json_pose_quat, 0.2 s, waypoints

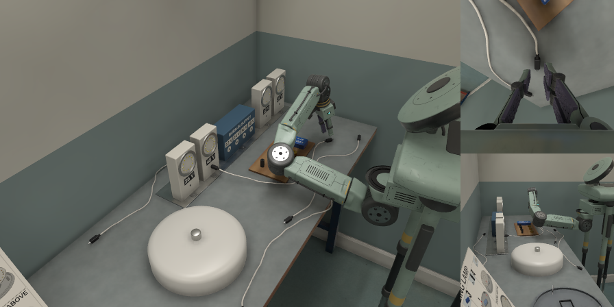R 511 -398 65, -21 -22 -95, 73 -68 0, 25. Base. Camera 219 994 976, 39 -70 -60, -88 -46 -4
{"arm": {"position": [0.511, -0.398, 0.065], "rotation": [0.060, 0.906, 0.393, -0.144], "gripper": 0.025}, "base": [0.000, 0.000, 0.000]}

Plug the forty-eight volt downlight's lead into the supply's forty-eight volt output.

{"arm": {"position": [0.512, -0.397, 0.045], "rotation": [0.060, 0.906, 0.394, -0.144]}}
